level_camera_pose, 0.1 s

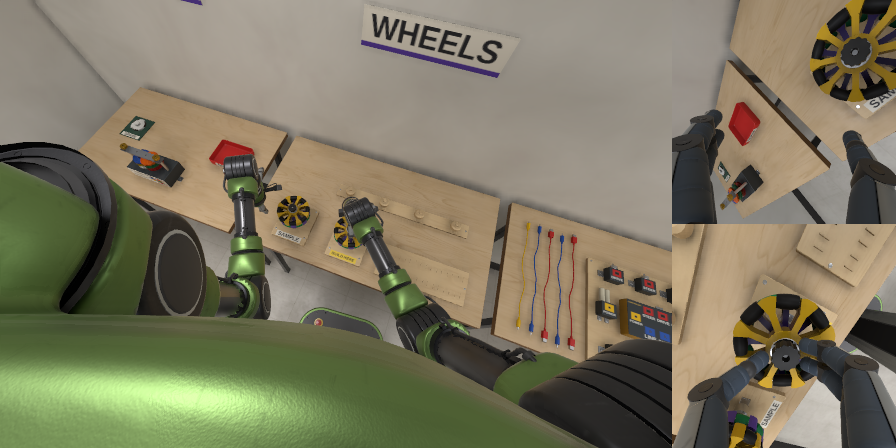R 56 897 384, 1 100 -6, 18 -6 -98, 33, tips 0 -25 146, 12 24 147, -12 25 146. L -264 817 489, -8 83 55, 12 56 -82, 126, tips 0 75 145, 12 -74 147, -12 -74 147. Base. Camera 1034, 0 92 40, 100 0 0
R514724346501600494518494402033t500500500i500500500m500500500 L434704372492583555512556418126t500500500i500500500m500500500 B500500500

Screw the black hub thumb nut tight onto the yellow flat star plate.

R514724345501600493517493402023t500505500i500496500m500496500
